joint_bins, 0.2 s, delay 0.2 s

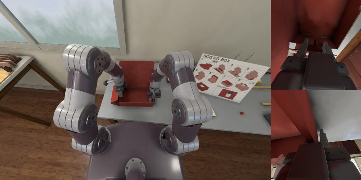R joints -9 25 34 98 5 45 5, 334 -135 27, -37 0 -93, -1 -100 0, 28. L joints -13 18 23 108 -1 31 -76, 399 110 86, 0 1 -100, -100 2 0, 52. Torso joints 701. Base. Head 0 57. Camera 11 0 713, 54 0 -84, 0 -100 0

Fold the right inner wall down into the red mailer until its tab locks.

128 128 128 128 128 128 128 75 128 128 128 128 128 128 128 143 128 128 128 128 128 128
